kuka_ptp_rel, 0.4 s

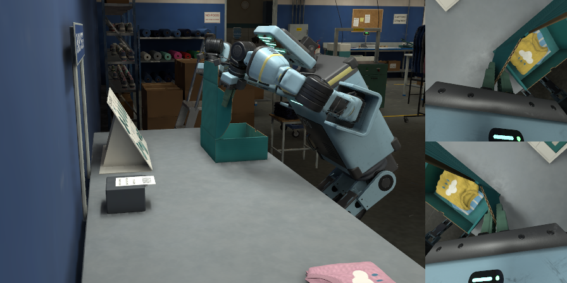R joints 140 42 -75 96 103 -92 7, 550 -168 245, 24 29 -93, 78 -62 1, 4. L joints 142 43 -78 96 -75 91 6, 547 178 244, 23 -29 -93, -78 -63 1, 8. Torso joints 306. Base. Camera 965 1810 515, -21 -95 -24, -98 22 0

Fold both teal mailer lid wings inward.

R: PTP_REL {A1 1.50, A2 -0.66, A3 -1.13, A4 3.62, A5 -2.92, A6 -0.15, A7 14.53}
R: GRIP(9.3)
L: PTP_REL {A1 1.65, A2 -0.25, A3 -1.16, A4 4.19, A5 -3.06, A6 -0.50, A7 14.99}
L: GRIP(7.9)
